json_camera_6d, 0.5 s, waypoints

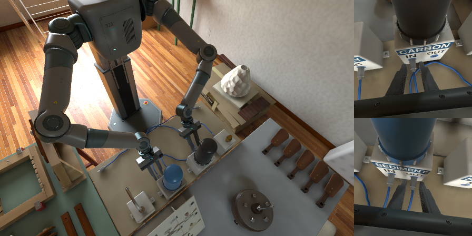R -102 313 927, 26 80 55, -78 50 -36, 34. L 113 175 1026, 30 82 49, -79 49 -35, 34. Base. Camera 1017, 6 -52 -85
{"right": {"position": [-0.102, 0.313, 0.927], "rotation": [0.565, 0.335, -0.754, -0.784, 0.503, -0.364], "gripper": 0.034}, "left": {"position": [0.113, 0.175, 1.026], "rotation": [0.532, 0.281, -0.799, -0.793, 0.495, -0.354], "gripper": 0.034}, "base": [0.000, 0.000, 0.000]}

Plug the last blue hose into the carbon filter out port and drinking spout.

{"right": {"position": [-0.155, 0.257, 0.903], "rotation": [0.441, 0.391, -0.808, -0.877, 0.378, -0.296], "gripper": 0.037}, "left": {"position": [0.095, 0.098, 1.018], "rotation": [0.621, 0.227, -0.750, -0.701, 0.589, -0.401], "gripper": 0.037}, "base": [0.001, 0.000, 0.000]}
